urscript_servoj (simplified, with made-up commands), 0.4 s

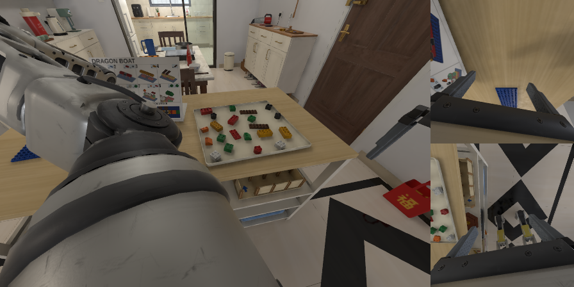R joints 111 9 -88 86 -69 96 -102, 402 26 263, 0 0 -100, 0 -100 0, 110. L joints 56 136 -104 89 91 -58 -77, -85 707 89, -34 22 -91, -55 -83 0, 110. Torso joints 371. Base. Head 62 44. Camera 79 72 447, 34 63 -70, 88 -47 0
right: servoj([1.9446, 0.1586, -1.5434, 1.5001, -1.2063, 1.6787, -1.7744])
right: rq_move(0)
left: servoj([0.9792, 2.3823, -1.8097, 1.5553, 1.5913, -1.0105, -1.3519])
left: rq_move(0)
set_torso([0.371])
set_base([0.000, 0.000, 0.0000])
set_head([1.0768, 0.7756])

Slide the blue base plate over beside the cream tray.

left: servoj([1.1119, 2.3580, -1.9920, 1.1905, 1.6780, -1.0129, -1.5302])
set_base([0.000, 0.000, 0.0001])
set_head([1.0742, 0.7754])
